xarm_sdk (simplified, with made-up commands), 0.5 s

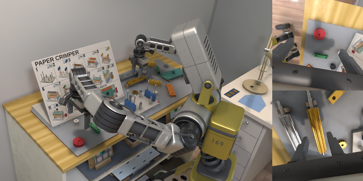R 500 -381 78, 0 0 -100, -94 33 0, 44. L 486 222 169, 0 0 -100, 93 -36 0, 110. Base. Camera -97 1053 1016, 31 -77 -56, -89 -44 10
right.set_servo_cartesian([500.5, -381.1, 78.5, -179.9, 0.1, -109.2])
right.set_gripper_position(339)
left.set_servo_cartesian([485.6, 222.4, 168.8, 179.8, 0.0, 68.6])
left.set_gripper_position(850)
base.move(0.0, 0.0, 0.0)

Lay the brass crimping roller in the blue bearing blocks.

right.set_servo_cartesian([501.2, -381.8, 74.0, -179.9, 0.1, -109.7])
left.set_servo_cartesian([485.6, 222.7, 168.7, 179.8, 0.0, 68.6])
base.move(-0.1, 0.0, 0.0)
